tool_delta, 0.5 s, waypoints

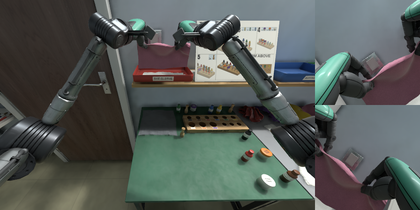R 85 62 523, -21 66 72, -19 -75 63, 0, tips 15 39 126, 17 52 126, 7 45 63, -10 43 56, -22 42 51. L -51 57 522, 21 66 72, -17 75 -63, 0, tips 16 -39 124, 18 -53 125, 6 -45 63, -10 -43 56, -22 -42 51. Base. Head 0 28. Camera 1295, 0 59 81, 100 0 0

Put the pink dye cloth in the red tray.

R461560606508501499500t502522492i503480491m500500500r500500500l501499501 L469438608493500500501t501485494i502515494m500500501r500500500l501501501 B500500500
